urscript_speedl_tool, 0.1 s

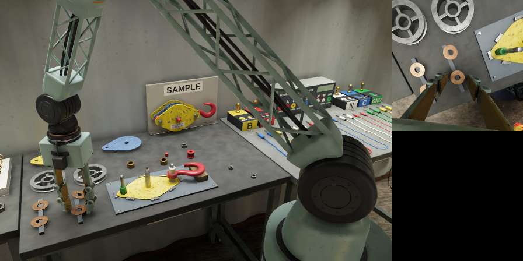R -368 661 806, 0 100 0, 100 0 -9, 62. Camera 694, 0 44 90, 100 -1 0

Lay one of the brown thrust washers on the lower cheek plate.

speedl(in_tool([0.000, 0.000, 0.000, 0.00, 0.00, 0.00]), a=5)
rq_move(205)
